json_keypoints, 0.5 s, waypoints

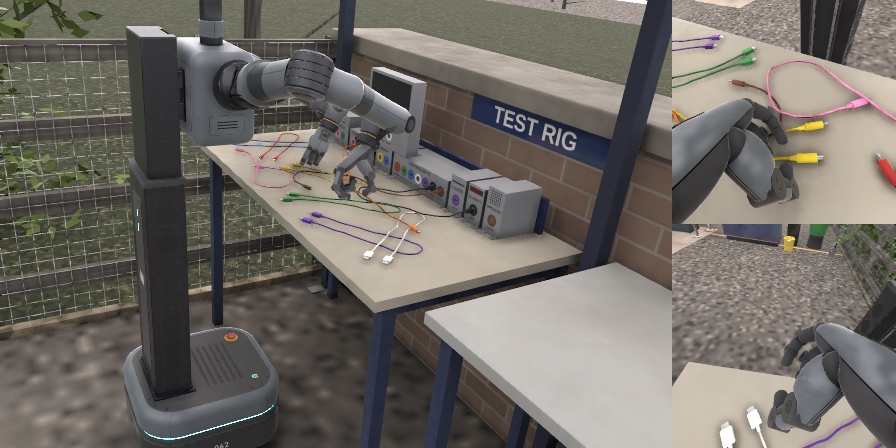R 280 -439 991, 4 -47 -88, -97 18 -14, 18, tips 17 22 108, 26 70 109, 6 44 75, -13 40 67. L 439 187 866, -23 41 -88, 55 80 23, 13, tips 18 -26 108, 26 -67 109, 6 -44 75, -13 -41 67. Base. Camera -473 -1673 1568, 45 79 -41, 88 -47 7
{"right": {"points": [275.5, -382.8, 1096.9, 298.6, -442.7, 993.7, 261.2, -435.6, 988.4], "thumb": [17.1, 21.9, 107.5], "index": [26.1, 70.2, 108.6], "middle": [5.6, 43.5, 75.3], "ring": [-13.1, 40.0, 66.7]}, "left": {"points": [467.3, 137.5, 971.7, 448.7, 200.0, 869.6, 430.2, 173.4, 862.0], "thumb": [17.5, -25.7, 107.8], "index": [25.8, -67.1, 109.2], "middle": [5.6, -43.8, 75.0], "ring": [-13.1, -40.5, 67.1]}, "base": [0.0, 0.0, 0.000]}

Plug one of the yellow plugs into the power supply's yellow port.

{"right": {"points": [275.4, -382.8, 1096.9, 298.6, -442.7, 993.7, 261.1, -435.6, 988.3], "thumb": [17.1, 21.8, 108.3], "index": [26.4, 70.2, 108.6], "middle": [5.6, 43.5, 75.4], "ring": [-13.0, 40.0, 66.6]}, "left": {"points": [460.9, 143.8, 968.7, 442.4, 206.3, 866.5, 423.9, 179.6, 859.0], "thumb": [17.6, -25.5, 107.9], "index": [25.7, -67.2, 109.3], "middle": [5.6, -43.8, 75.6], "ring": [-13.1, -40.6, 67.1]}, "base": [0.2, 0.0, 0.000]}
